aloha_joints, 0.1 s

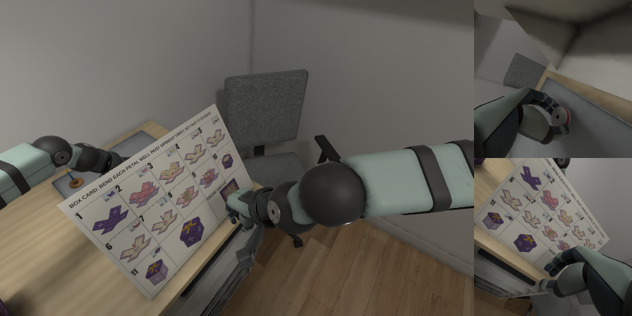R joints 118 21 88 131 65 10 -21, 367 32 173, 1 0 -100, 71 71 0, 14, tips 12 26 105, 20 53 105, 5 53 105, -8 34 55. L joints 98 69 72 89 43 -11 -110, 538 362 49, 7 7 -99, -74 67 0, 28, tips 13 -19 104, 20 -60 105, 5 -59 105, -8 -35 49. Torso joints 738. Base. Camera 135 12 612, 69 8 -72, 12 -99 0
[1.718, 1.206, 1.265, 1.553, 0.759, -0.200, -1.914, 0.35, 0.013, -0.019, 0.104, 0.020, -0.060, 0.105, 0.005, -0.059, 0.105, -0.008, -0.035, 0.049, 2.062, 0.363, 1.531, 2.291, 1.127, 0.180, -0.361, 0.17, 0.012, 0.026, 0.105, 0.020, 0.053, 0.105, 0.005, 0.053, 0.105, -0.008, 0.034, 0.055, 0.738, 0.000, 0.000, 0.000]

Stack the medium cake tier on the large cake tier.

[1.852, 1.248, 1.296, 1.584, 0.904, -0.123, -1.755, 0.16, 0.013, -0.027, 0.103, 0.020, -0.055, 0.104, 0.005, -0.057, 0.105, -0.008, -0.036, 0.048, 2.062, 0.363, 1.531, 2.291, 1.127, 0.180, -0.361, 0.17, 0.012, 0.025, 0.104, 0.019, 0.053, 0.105, 0.005, 0.052, 0.105, -0.008, 0.034, 0.055, 0.738, 0.000, 0.000, 0.000]
